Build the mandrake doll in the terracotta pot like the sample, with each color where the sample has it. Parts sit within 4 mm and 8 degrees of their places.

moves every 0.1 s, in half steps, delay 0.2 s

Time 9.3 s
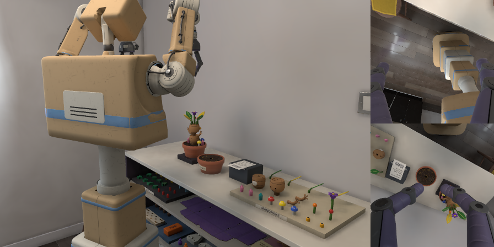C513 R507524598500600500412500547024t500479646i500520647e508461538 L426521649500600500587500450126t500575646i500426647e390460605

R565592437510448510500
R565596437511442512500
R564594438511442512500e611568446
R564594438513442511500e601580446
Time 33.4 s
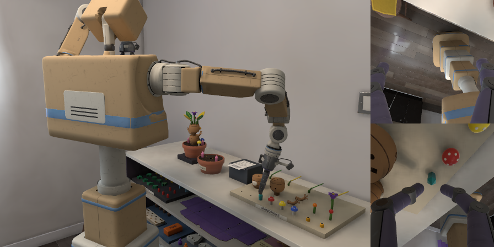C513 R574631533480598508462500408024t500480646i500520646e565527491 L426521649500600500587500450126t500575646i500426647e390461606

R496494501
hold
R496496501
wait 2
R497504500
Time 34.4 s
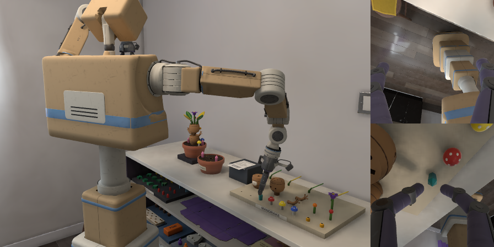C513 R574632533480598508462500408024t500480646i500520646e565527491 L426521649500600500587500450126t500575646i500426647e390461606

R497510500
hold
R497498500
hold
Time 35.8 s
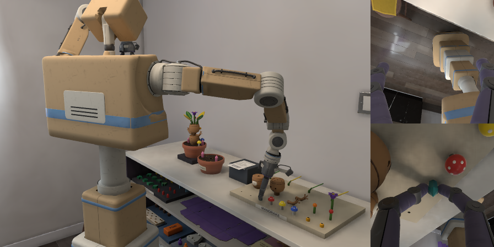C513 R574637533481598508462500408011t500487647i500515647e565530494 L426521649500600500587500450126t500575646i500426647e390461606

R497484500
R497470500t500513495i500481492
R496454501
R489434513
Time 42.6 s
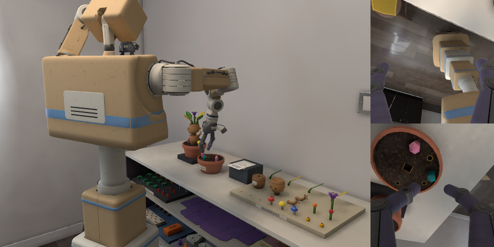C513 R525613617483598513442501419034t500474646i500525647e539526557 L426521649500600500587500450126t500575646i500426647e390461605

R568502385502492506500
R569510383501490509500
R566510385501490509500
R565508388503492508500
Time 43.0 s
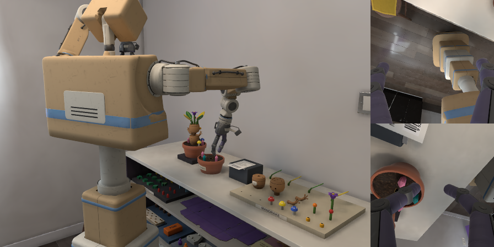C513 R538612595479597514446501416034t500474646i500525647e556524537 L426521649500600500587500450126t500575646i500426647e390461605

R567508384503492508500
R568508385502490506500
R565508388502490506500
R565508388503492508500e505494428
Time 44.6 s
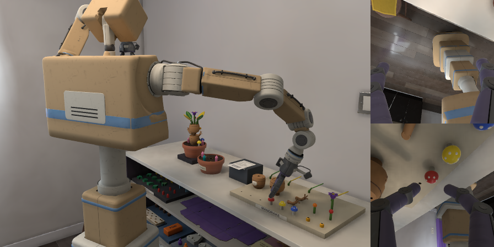C513 R582630523462591515462500408034t500474646i500525647e565531494 L426521649500600500587500450126t500575646i500426647e390461605

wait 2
R496496501
R494496502
hold
R496496501
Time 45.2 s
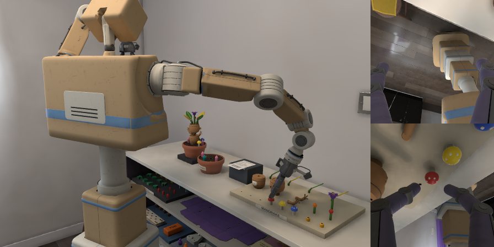C513 R582630523462591516462500408034t500474646i500525647e565532494 L426521649500600500587500450126t500575646i500426647e390461605

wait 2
R497502500
R497510500
R496518498
R496522501
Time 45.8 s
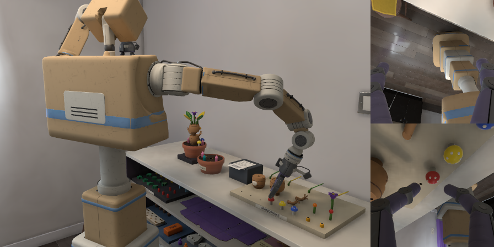C513 R582631523463591516462500408034t500474646i500525647e565532495 L426521649500600500587500450126t500575646i500426647e390461605

R496518501
R497510500
R496502498
hold
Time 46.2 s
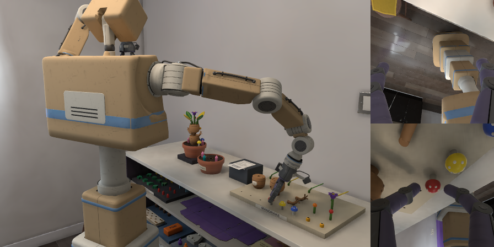C513 R582635523462591516462500408034t500474646i500525647e565535497 L426521649500600500587500450126t500575646i500426647e390461605

hold
R497496500
hold
Rt500505500i500495500
R497498500
R497500500t500505500i500495500
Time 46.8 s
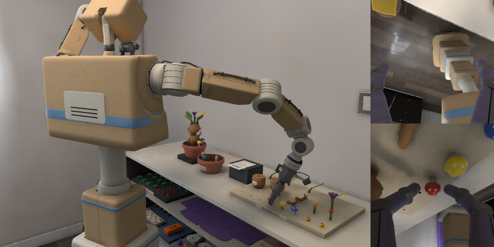C513 R582636523462591516462500408034t500474646i500525647e565535497 L426521649500600500587500450126t500575646i500426647e390461605

Rt500505500i500495500
Rt500505500i500495500
Rt500503500i500498500
Rt500504498i500492497
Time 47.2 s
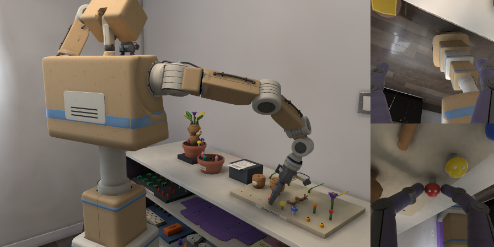C513 R582636523462591516462500408022t500481646i500520647e565536498 L426521649500600500587500450126t500575646i500426647e390461605

Rt500509496i500485494
Rt500513494i500480491
R496490498i500481492
R496482498
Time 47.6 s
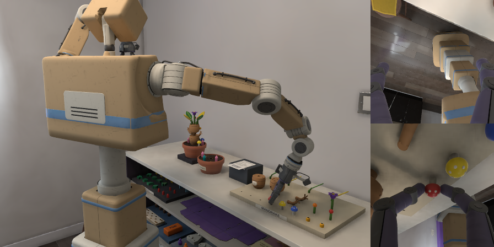C513 R582636523462591516462500408020t500482646i500518646e565536498 L426521649500600500587500450126t500575646i500426647e390461605

R494468499
R494452502
R489430515
R477418536500502500500
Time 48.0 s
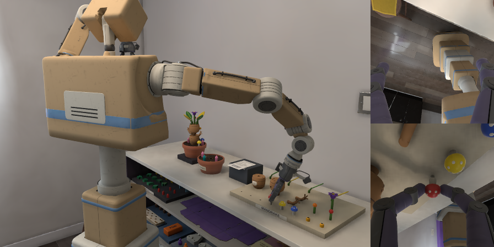C513 R582633523463591516462500408018t500483645i500518646e565534496 L426521649500600500587500450126t500575646i500426647e390461605

R457430567498504501500
R440450596498506501500
R432470612498508501500
R429478621501510502500e506496550
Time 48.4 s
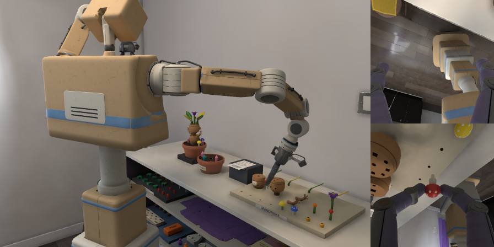C513 R578619531463592516460500408018t500483645i500518646e565526491 L426521648500600500587500450126t500575646i500426647e390461605

R429482618501508502500e502496562
R429482618503508500500e500498569
R429484618500510500500
R429484618500510500500
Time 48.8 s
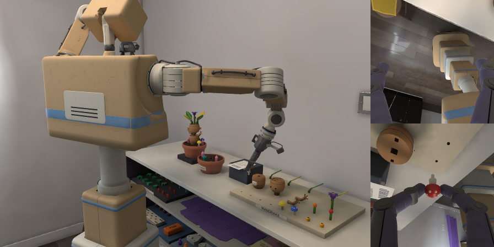C513 R564614556464592518455499411018t500483645i500518646e566525499 L426521649500600500587500450126t500575646i500426647e390461605

R429482618500510500500
R430482616503510500500
R429484618503508500500
R432486615500508500500
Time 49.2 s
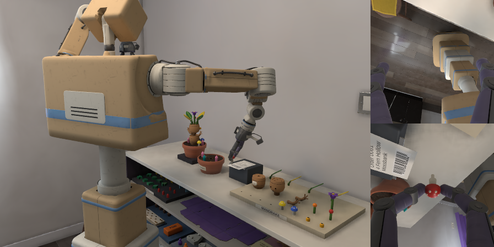C513 R550612580465592520449499414018t500483645i500518646e564525517 L426521649500600500587500450126t500575646i500426647e390461605

R435492609500508500500
R442504598502506499500
R459526566
R477542536
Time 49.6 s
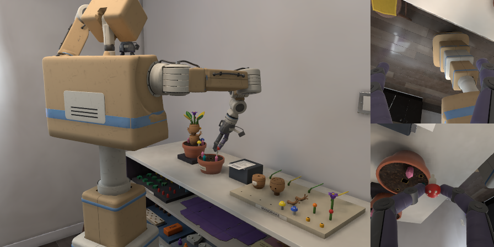C513 R535610608466591522444499417018t500483645i500518646e553527543 L426521649500600500587500450126t500575646i500426647e390461605

R493542510
R498530501
R499516496
hold
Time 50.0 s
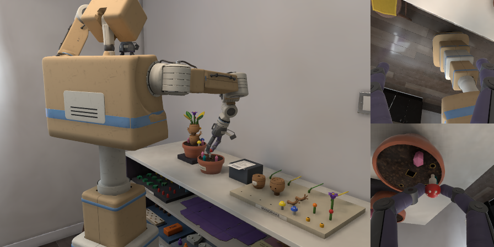C513 R530617615466592522443499418018t500483645i500518646e548531548 L426521649500600500587500450126t500575646i500426647e390461605

hold
hold
hold
hold
R499496496
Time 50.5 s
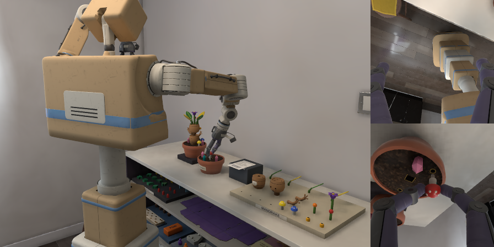C513 R531620615467592523443500418018t500483645i500518646e547533548 L426521649500600500587500450126t500575646i500426647e390461605

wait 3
R498500497
R498504497
R498508497
R498506497
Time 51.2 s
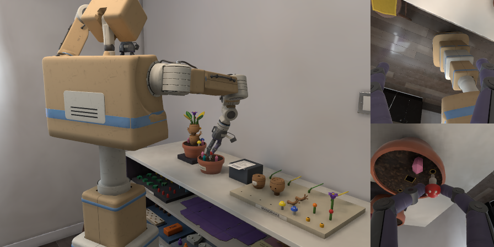C513 R531620615467592523443500418018t500483645i500518646e547533548 L426521649500600500587500450126t500575646i500426647e390461605

R498504497
hold
R497500500
R497500500
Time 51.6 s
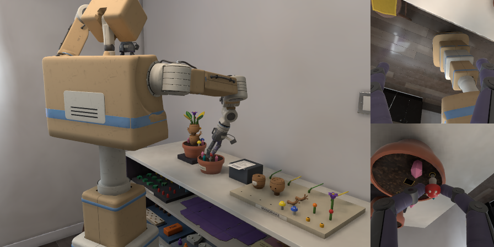C513 R531622615467591523443500418018t500483645i500518646e547534548 L426521649500600500587500450126t500575646i500426647e390461605

R498502497
R497504495
R498506497
R498508497
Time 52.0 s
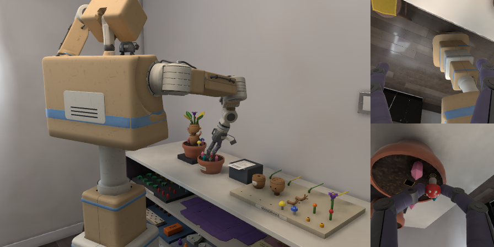C513 R531623615467592523443500418018t500483645i500518646e547535549 L426521649500600500587500450126t500575646i500426647e390461605

R498508497
hold
hold
hold
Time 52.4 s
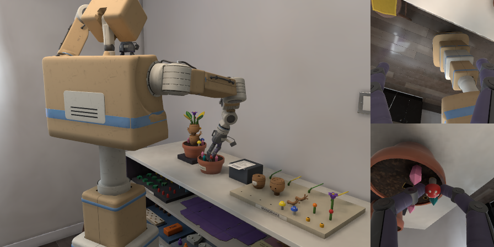C513 R531625615467591523443500418018t500483645i500518646e546536549 L426521649500600500587500450126t500575646i500426647e390461605

R498496497t500506498i500490497
Rt500501500i500499500
Rt500498500i500502500
Rt500496500i500504500
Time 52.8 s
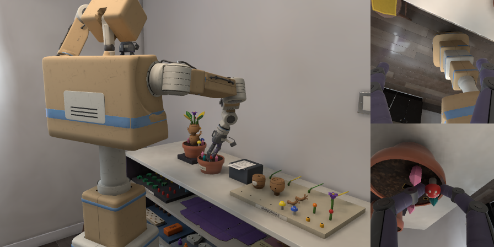C513 R531625615467592523443500418019t500482645i500518646e546536549 L426521649500600500587500450126t500575646i500426647e390461605

R498496497t500494500i500506500
R496492498t500494500
R497476500
R499460496
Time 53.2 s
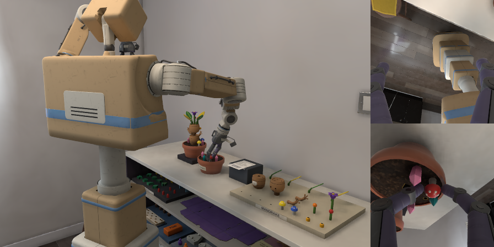C513 R531624615467592523443500418030t500477646i500523646e546536549 L426521649500600500587500450126t500575646i500426647e390461605

R504444488
R510436473
R529452440
R550474408
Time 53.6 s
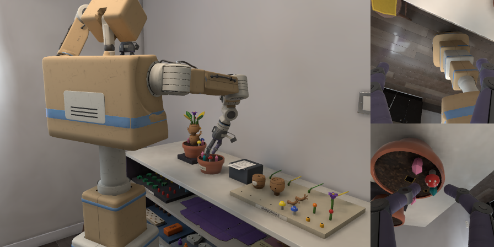C513 R531618614467592523443500418035t500474646i500525647e549532547 L426521649500600500587500450126t500575646i500426647e390461605

R562494387498502501500e553488406
R563502382e544488403
R563508382
R565508381500500500500
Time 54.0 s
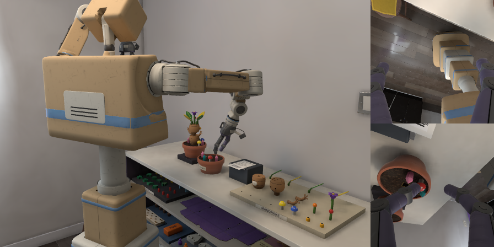C513 R541611598467592523442500418035t500474646i500525647e560527530 L426521649500600500587500450126t500575646i500426647e390461605

R563508382500502500500
R565508381
R562508383
R565508381498502501500
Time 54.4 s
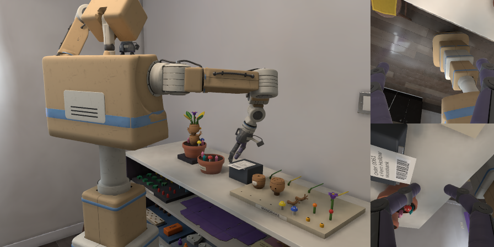C513 R555614573468592524441500419035t500474646i500525647e566526507 L426521649500600500587500451126t500575646i500426647e390460606

R563508382
R565508383500502500500
R566508382
R565508383
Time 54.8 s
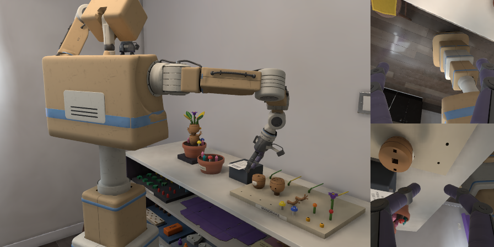C513 R569616549467591524440500420035t500474646i500525647e565526490 L426521648500600500587500450126t500575646i500426647e390461606

R560514387499502498500
R553522399
R538536426
R524548454
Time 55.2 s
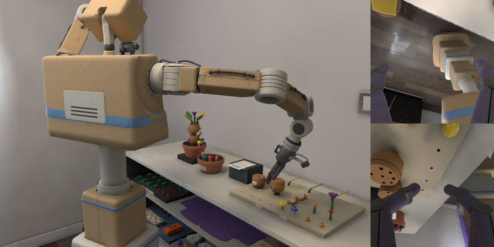C513 R583619524467591525439500420035t500474646i500525647e564526482 L426521648500600500587500450126t500575646i500426647e390461606

R511542480
R501530494
R497514500
hold
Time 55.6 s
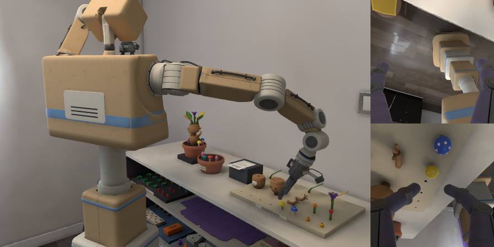C513 R590629513467591525439500420035t500474646i500525647e564533488 L427521649500600500587500450126t500575646i500426647e390461606

hold
hold
hold
hold
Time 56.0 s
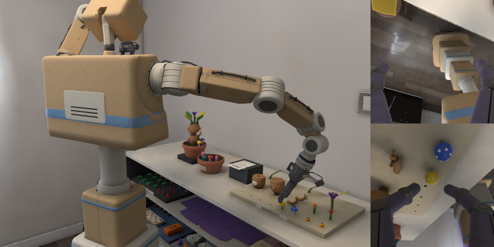C513 R590630513468591525439500421035t500474646i500525647e564533488 L426521649500600500587500450126t500575646i500426647e390461606

R494496502
hold
hold
hold
R496502501
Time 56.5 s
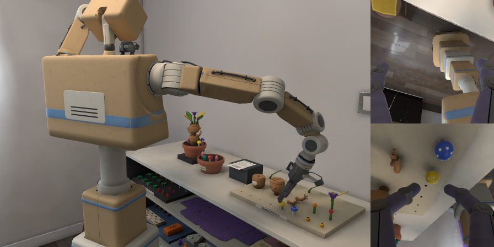C513 R589630513468591524439500421035t500474646i500525647e564533488 L426521649500600500587500450126t500575646i500426647e390461606

R496508501
R497516500
R497520500
R496518498
R496510498
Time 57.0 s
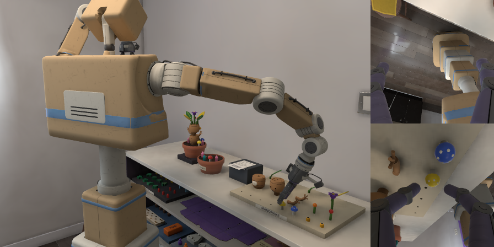C513 R589633513468591524439500421035t500474646i500525647e564535490 L426521649500600500587500450126t500575646i500426647e390461606

R497502500
hold
hold
hold
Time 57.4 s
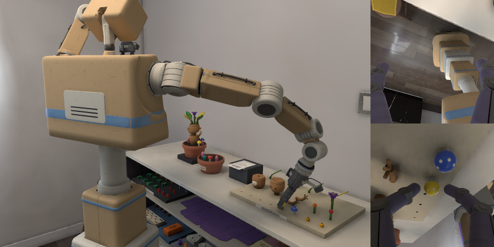C513 R589636513468591524439500421035t500474646i500525647e564537490 L426521649500600500587500450126t500575646i500426647e390461606

R497498500t500504500i500495500e501500504
R497500500e502502506
Rt500504500i500495500e502504506
Rt500504500i500495500
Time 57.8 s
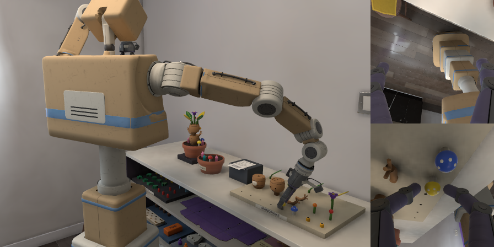C513 R589636513468591524439500421029t500477646i500522647e564536490 L426521649500600500587500450126t500575646i500426647e390461606

Rt500504500i500495500
Rt500504500i500495500
R496496498t500501500i500496499
Rt500506498i500489496
R497490500t500511495i500482492
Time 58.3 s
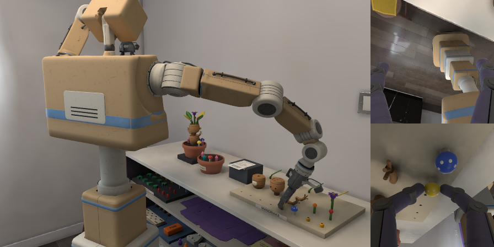C513 R590636513468591524439500421022t500480646i500519647e564537490 L426521649500600500587500450126t500575646i500426647e390461605

R497482500t500513495i500482492
R496470498t500513495i500481492
R494456502i500482493
R488434514500502500500
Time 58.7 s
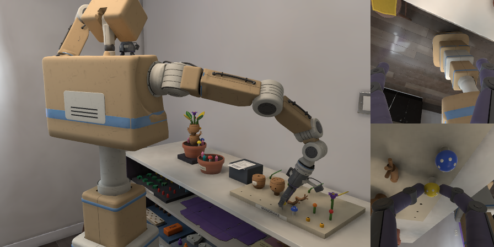C513 R590635513468591525439500421019t500481645i500517646e564536490 L426521649500600500587500450126t500575646i500426647e390461605

R480420531500506500500
R463428563497514500500
R448450593494522499500
R441470610494530499500
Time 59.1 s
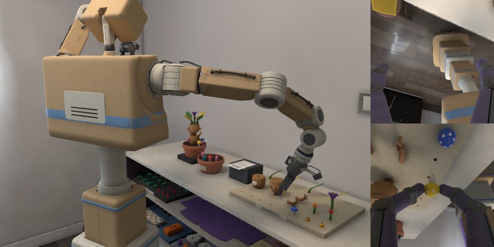C513 R588623516469592525438501422019t500481645i500517646e564528483 L426521649500600500587500450126t500575646i500426647e390461605

R439482614496534498500
R435486617498538497500
R437486618499538498500
R439486614499538498500e514498561
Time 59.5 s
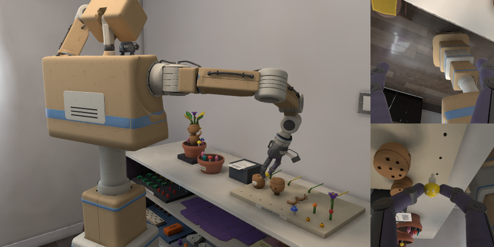C513 R578616538476593527423499436019t500481645i500517646e563526481 L426521649500600500587500450126t500575646i500426647e390461605

R437486615499538498500
R439486614502540499500
R437488615502540499500
R439486614502538499500
